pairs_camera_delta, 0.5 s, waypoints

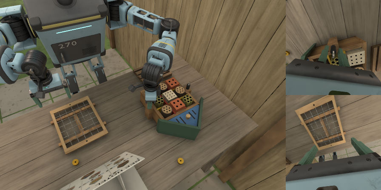R -382 20 813, -3 63 78, -90 32 -29, 110. L 32 41 916, -2 64 77, -1 -77 64, 30. Base. Camera 1651, 2 -63 -77

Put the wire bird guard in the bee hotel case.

R: position x=+27 y=+45 z=-36 | L: position x=-6 y=-36 z=-42 rotation rx=+0.2 ry=+1.7 rz=+1.9 | base forward=+0 left=+0 turn_left=+0.0
